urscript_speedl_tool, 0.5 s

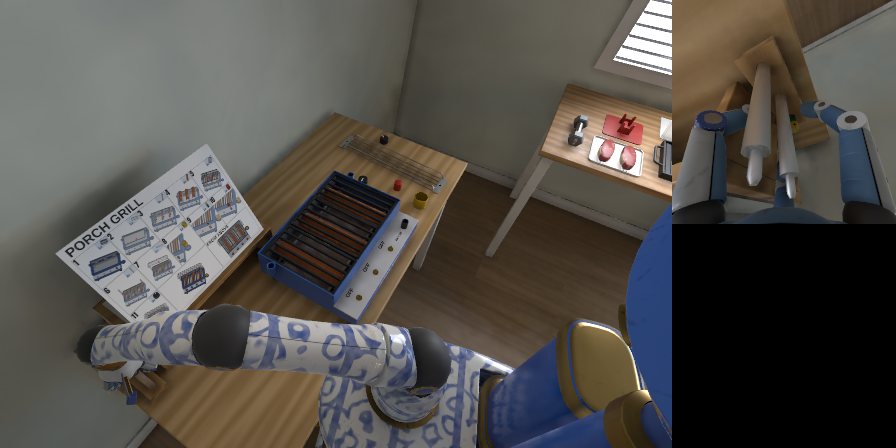R -476 943 298, -20 97 13, -98 -19 -6, 44, tips 0 -30 146, 26 15 147, -26 15 146. Base. Camera 1020, 2 77 63, 100 -3 0

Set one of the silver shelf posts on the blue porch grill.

speedl(in_tool([0.001, 0.000, 0.002, 0.00, 0.00, 0.00]), a=5)
rq_move(194)
set_thumb([0.000, 0.008, 0.000])
set_index([-0.011, -0.006, 0.001])
set_middle([0.009, -0.003, 0.000])
set_base([0.000, 0.000, 0.000])
